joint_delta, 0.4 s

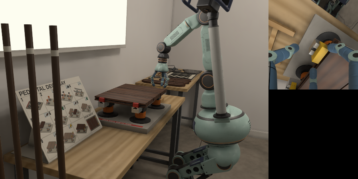R joints 15 -8 129 11 50 -111, 296 -56 165, 1 9 -100, 2 100 9, 69, tips 0 -42 147, 37 22 147, -37 22 147. Torso joints 140. Base. Camera -100 1584 499, 33 -92 -22, -94 -34 5

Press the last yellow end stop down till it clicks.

R517462471495569496502t500498500i501500500m499500500 B500500500
